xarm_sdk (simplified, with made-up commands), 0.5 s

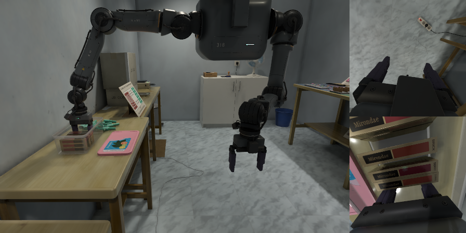R 70 -746 25, 0 0 -100, -1 -100 0, 62. L 390 -38 14, 0 0 -100, 0 -100 0, 94. Base. Camera 1020 -326 408, -96 4 -29, 5 100 -1
right.set_servo_cartesian([69.8, -746.2, 25.0, 179.9, 0.1, -0.7])
right.set_gripper_position(557)
left.set_servo_cartesian([390.2, -37.8, 13.7, -180.0, 0.0, 0.0])
left.set_gripper_position(850)
base.move(0.0, 0.0, 0.0)

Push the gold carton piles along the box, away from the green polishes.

right.set_servo_cartesian([105.1, -747.1, 25.0, 179.9, 0.1, -0.7])
left.set_servo_cartesian([390.4, -37.7, 13.8, -180.0, 0.0, 0.0])
